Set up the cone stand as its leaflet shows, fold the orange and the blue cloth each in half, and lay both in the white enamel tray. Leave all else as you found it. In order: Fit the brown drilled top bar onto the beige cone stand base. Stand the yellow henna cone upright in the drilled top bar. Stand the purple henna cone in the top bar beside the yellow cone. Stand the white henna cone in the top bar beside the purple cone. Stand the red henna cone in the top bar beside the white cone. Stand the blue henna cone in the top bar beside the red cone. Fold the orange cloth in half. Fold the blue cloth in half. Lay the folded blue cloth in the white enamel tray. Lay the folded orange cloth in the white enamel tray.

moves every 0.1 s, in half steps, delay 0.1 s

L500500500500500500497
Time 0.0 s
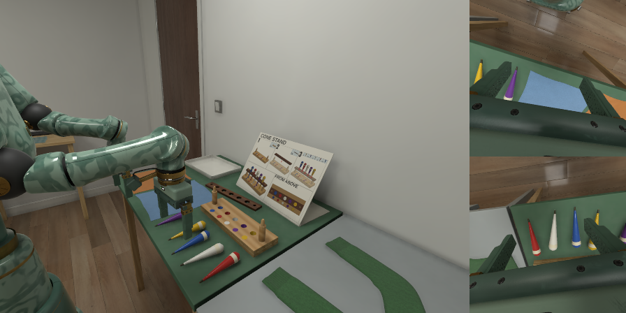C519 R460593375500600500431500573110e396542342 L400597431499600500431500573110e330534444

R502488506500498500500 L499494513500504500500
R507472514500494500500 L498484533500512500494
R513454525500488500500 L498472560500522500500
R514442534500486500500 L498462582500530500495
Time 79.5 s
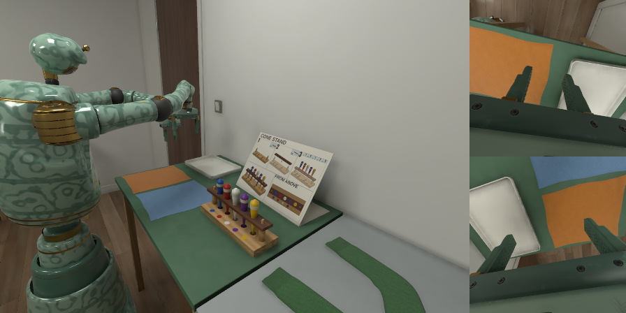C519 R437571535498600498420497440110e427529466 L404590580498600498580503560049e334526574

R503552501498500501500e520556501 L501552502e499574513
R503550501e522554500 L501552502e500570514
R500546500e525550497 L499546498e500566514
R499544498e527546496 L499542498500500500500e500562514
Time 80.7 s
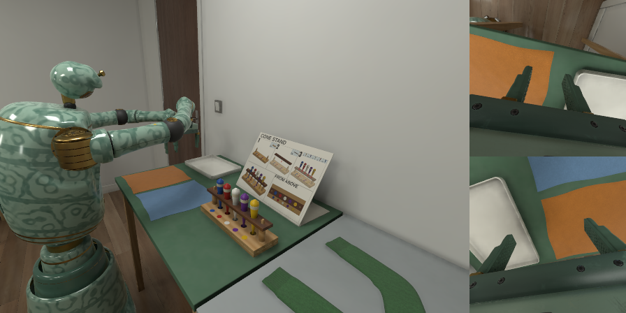C519 R437590535498600499420497440110e438548465 L404609580497600498580504560049e333555581

R500506500500500500490 L502504499
R500520500 L502508499
R500540500500500500473 L502512499502502499500
R502560499 L502514499
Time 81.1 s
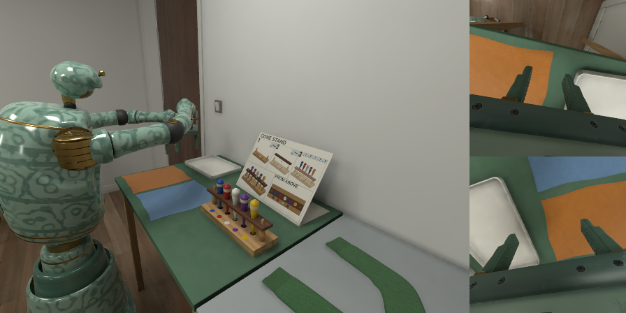C519 R437593535498600498420497440086e438550465 L404610580497600498580503560049e333556581

R502572499500502500480 L502512499
R502576499 L502510499
R502570499500502500492 L503508501
R502552499
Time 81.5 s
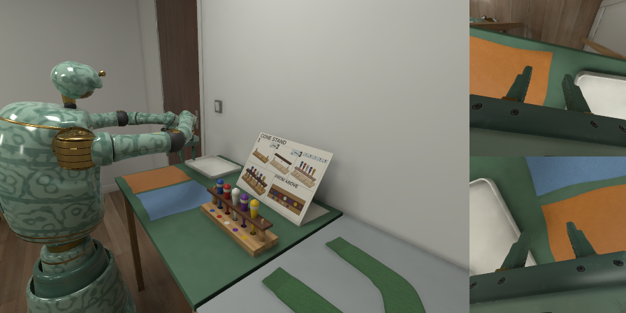C519 R438608535498600498419497441051e439559464 L405613580498600498581503559049e334558581

R500532500
R499512498 L499500498
hold
hold
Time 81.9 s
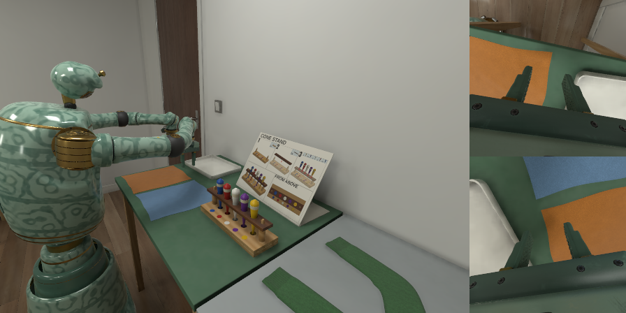C519 R438614535498600498419497441050e438564464 L405614580498600498581503559049e334558581

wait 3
L497498499
R499498498
L499498498
hold
hold
R499516498500500500496 L498516497502500499497
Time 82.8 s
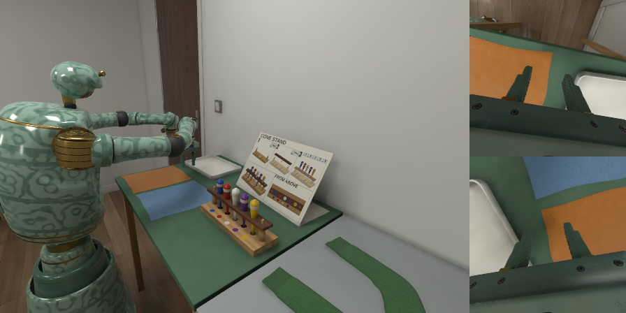C519 R438614535498600498419497441050e439564464 L405614580498600498581503559049e334558581

R498536497500500500491 L495534496502500499492
R498554497 L494554495
R498562497500498500500 L494562495
R498556497 L495556496500498500500
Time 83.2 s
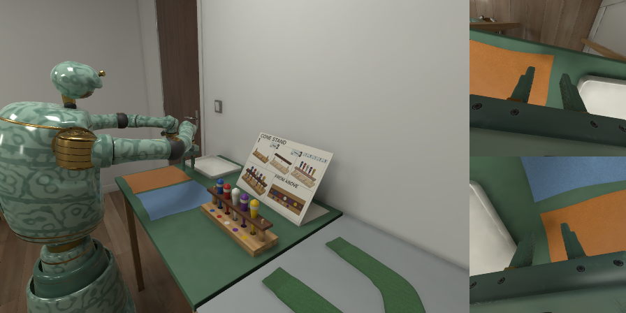C519 R437621535498600498419497441041e438568463 L404620580498600499581502559041e333562580

R497544499 L496542498
R497534499 L498532497
R499526498 L499528498
R499516498 L500516500
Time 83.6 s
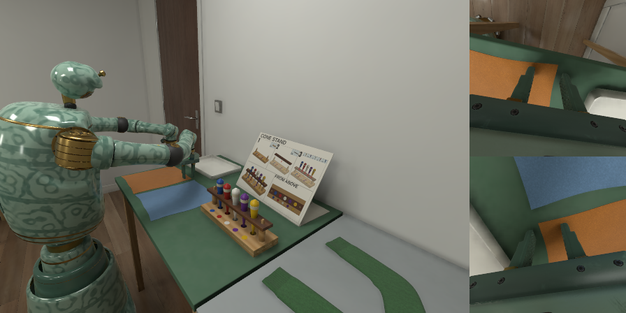C519 R437631535498600498420497440041e436574463 L403631579498600499580502560041e333567580

hold
hold
R495506496500500500489 L495508496499500498489
R493504493500500500479 L491506494499500498479
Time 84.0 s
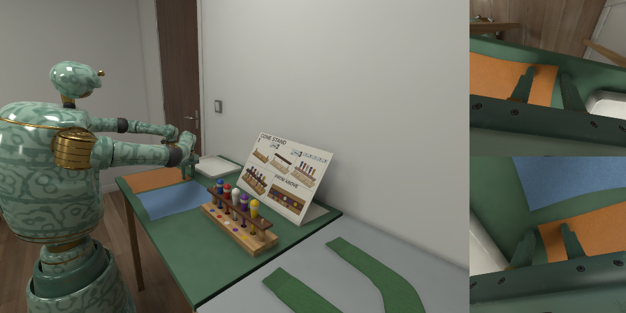C519 R437632535498600498420497440041e436574463 L403631579498600499580502560042e333568579

R490504492 L490506492
R494504495500500500490 L494506495500500500490
R490504490 L490506492
R492504491500500500495 L491506494502500499495
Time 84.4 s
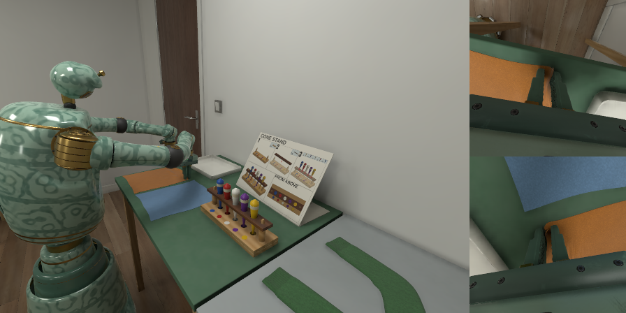C519 R435632533498600498420497440010e437575462 L402631577498600498580503559011e331568580

R489504491498500501495 L487506492500500500495
R492504491 L487506492
L488506494
hold
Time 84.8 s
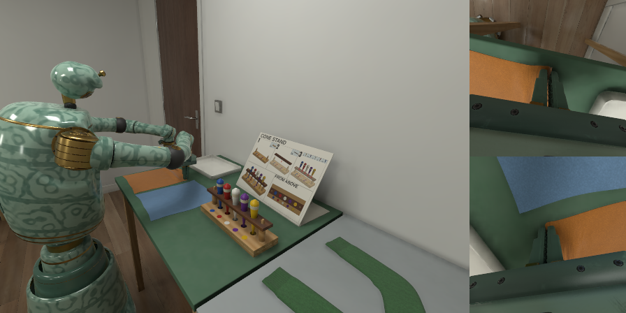C519 R434632532498600498420497440002e438575461 L400631577499600499580502559005e330568581

L495506496498500501490
hold
hold
R483488485498500504500 L481490486498500504500
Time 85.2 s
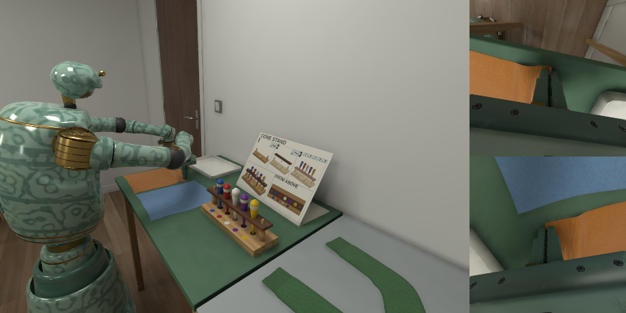C519 R434632532498600498420497440002e439575460 L400631576499600499581502559003e329568581

R467470474495500506500 L464472476497500507500
R453448464493500507500 L450450466494498509500
R444436458492500510500 L443438459491498511500
R439430454491500511500 L441432456491500511500
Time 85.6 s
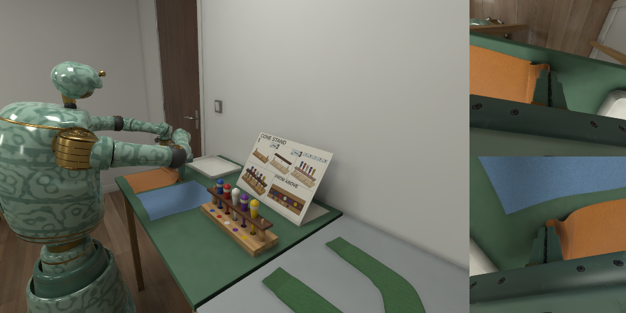C519 R428626528495600496420493440002e441573458 L394626572495600497580506560003e325564582

R438430453491500511500 L439432454492500513500
R434436450490500514500 L433440452490500514500
R431450445489500515500 L429452449489500515500
R428480445487500516500 L428480448486500519500
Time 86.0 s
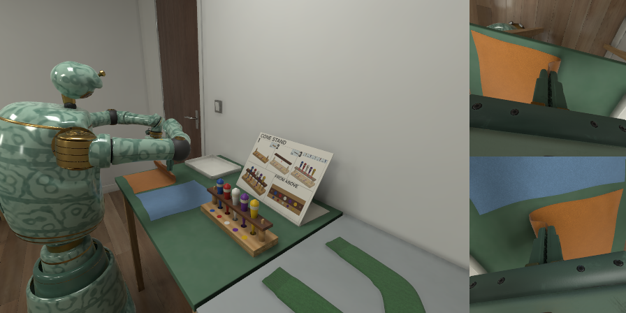C519 R415613518486599490421483441002e446563455 L381612562488599490579516559003e318555584

R429510447485500517500 L429508447486500519500
R433534449485500517500 L433534449486500519500
R438546453485500517500e496550491 L437548454488500518500
R444550458487500516500 L444550458489500515500
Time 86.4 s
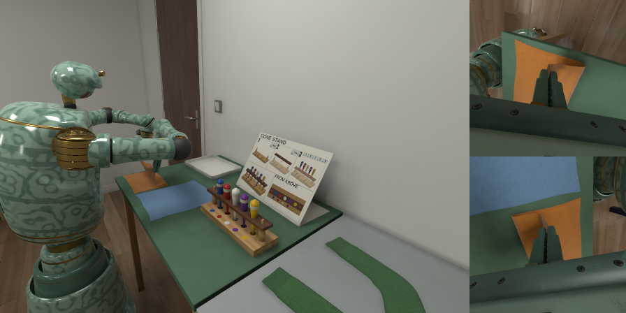C519 R400613507475595482423469443002e447564453 L367613551476595482576531557003e312555585

R451546464490500514500 L451546464489500512500
R459540468494500512500 L460540469491500511500
R465536473494500509500 L465536473494500509500
R471532476495500506500 L470532477495500506500
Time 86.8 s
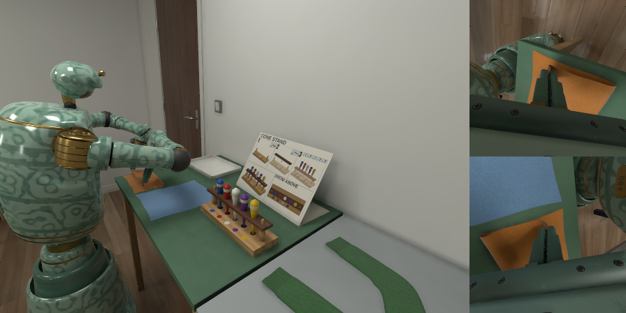C519 R389623499466590475427457446002e446574451 L356623544466591475573542554003e309560584

R475526481496500505512 L475526481496500505511
R480512485498500504500 L481512486
R485500489498500501526 L487498487498500501514
R489492491 L488492489
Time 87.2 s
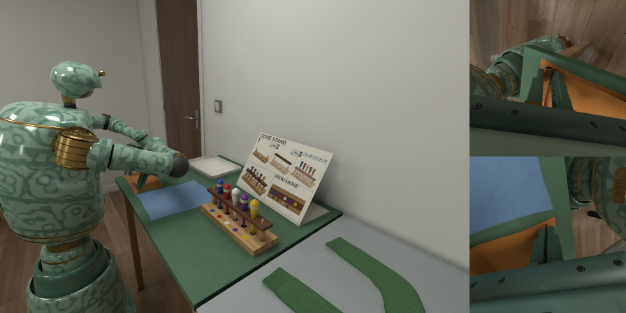C519 R384629495462588472429453447002e445580450 L351629540463589473571546553014e307563584

R490492492 L490494492
R494494495
R498498497 L496496498
hold
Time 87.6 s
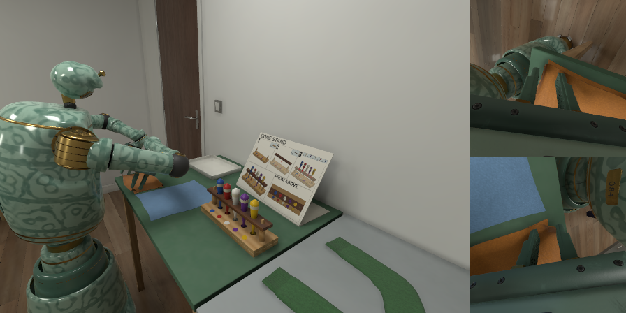C519 R382627494462588472429453448028e445579450 L349627538463588472571547553028e306563584

hold
hold
hold
R486484490 L489486491
R479468483 L479468483
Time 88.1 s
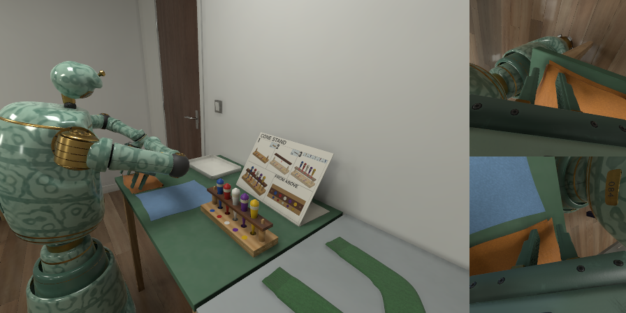C519 R382627494462588472429453448028e445579450 L349627538463588472571547553028e306563584

R485444486e509468506 L485444486
R508430494502500499503e514454503 L508432494502500499503
R550444495503498493500 L549444498504502495500
R586468492503500491505 L586466492507502493503
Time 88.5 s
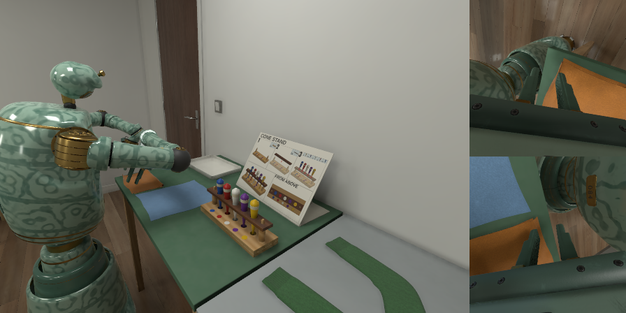C519 R380617491463589473429454447028e447572451 L347617536464589472571546553030e304557584

R604486489504500488500 L607486487508502490500
R607496487505500487503 L612496486508502487503
R607502487506500484500 L610500487508500487500
R609502486506500484500e522490444 L610502487508500487503
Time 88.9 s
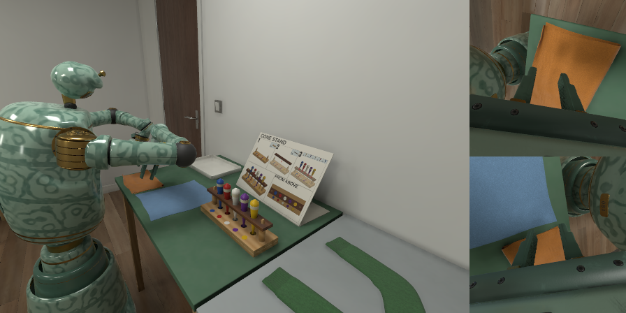C519 R400613489470592475425461446036e454564441 L368612534469593478575538554036e323555583

R609502486504500485500e519494446 L613502488510502486500
R609502486504500485505e515494451 L612502486510502486500
R609500486504500485500e513494452 L612500486510500486500
R607500487506500484503 L613502488509500484505
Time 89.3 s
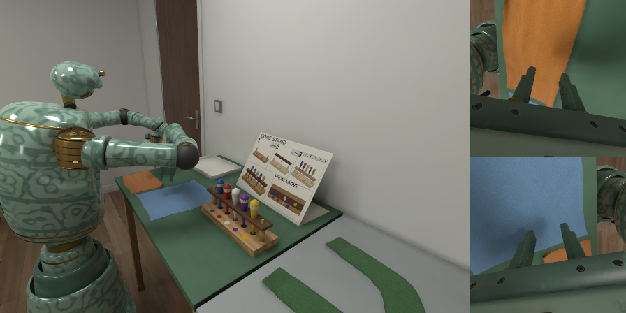C519 R424613486480596479422472445041e458563429 L391613531477596484578528555039e342555577

R607500487506500484500 L613502488509502484500
R609500486506500484500 L612500486508502487500
R609502486506500484500 L612500486508500487500
R607502487506502484505 L613502488509500484505
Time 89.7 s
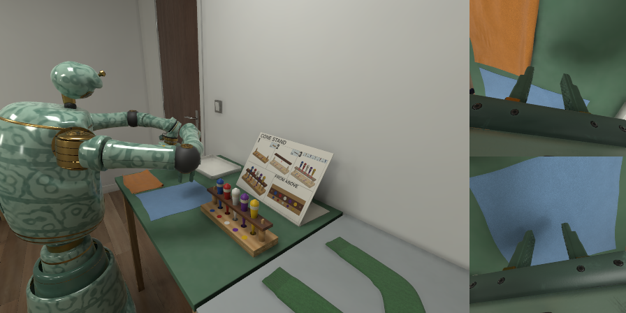C519 R447613483490598483419482444044e460562420 L415613529485598490581518556044e359555567

R606500488507502485500 L611502489509502484500
R603500487505500487500 L606500488510502486500
R583500489504500488500 L585500490509500489500
R556500493503500491500 L560500493506500491500
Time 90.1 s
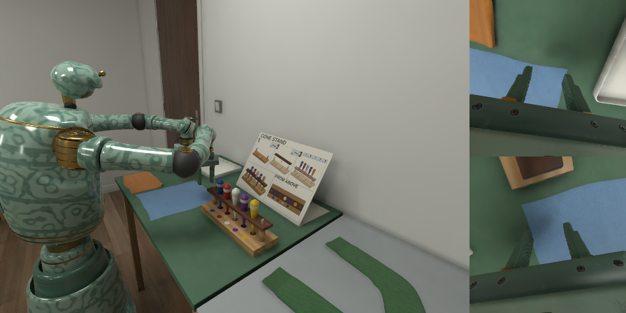C519 R470613480500599487418493444049e460564416 L438613526494600496582507556049e373557551

R528498498 L530500498
hold
hold
hold
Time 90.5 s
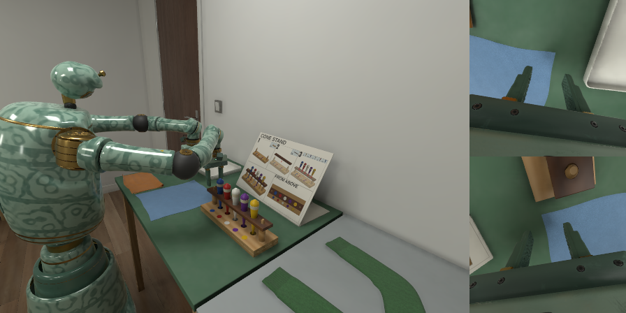C519 R478614479504599488417496444049e460565415 L446613525497600498583503556049e378557544

hold
hold
R498500501
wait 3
R497514499500500500497e497518499 L499514498502500499497
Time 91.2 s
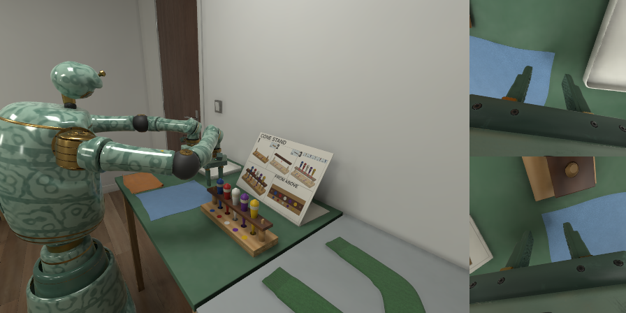C519 R478614479504599488417497444049e460565415 L446613525498600498583503556049e378557544

R497534499500500500492 L499534498502500499493
R497554499 L499552498
R497560499 L496560498
R496554498 L496554498
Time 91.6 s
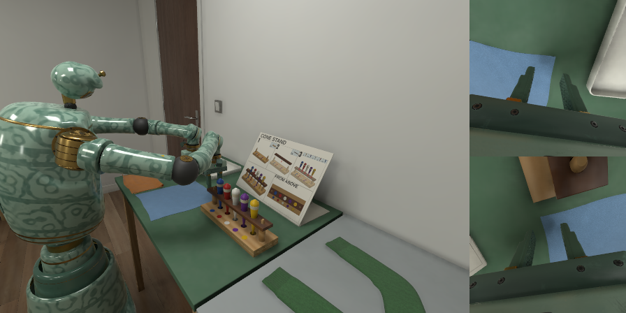C519 R477622479504599488417496444041e459570415 L446622525498600499583502556042e377561544

R499542498 L499542498
R499532498 L499532498
R499526498502500499489 L498526497499500498488
R495516496 L493516497
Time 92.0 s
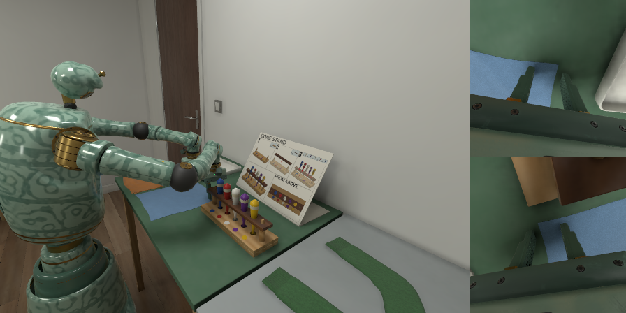C519 R477631479504599488417497444041e457576415 L446631525498600499583502556042e377567543

R491504494500500500489 L492504496500500500480
R491504494 L492504496
R491504494499500498490 L492504496500500500490
R487504492 L488504494
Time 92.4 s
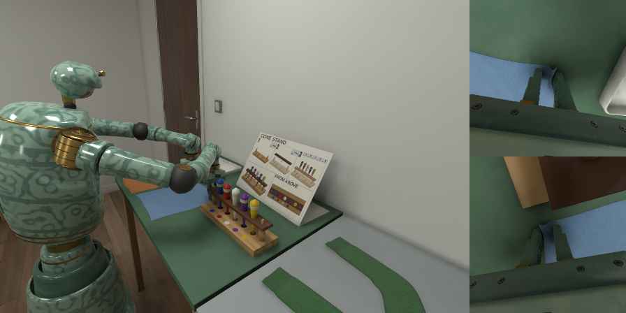C519 R476632478504599489418497444011e457576414 L444631523498600499583502556012e376568544

R490504492500500500495 L489504495500500500495
R489504491 L487504492500500500495
R490504492 L488504494
R490504492 L491504494
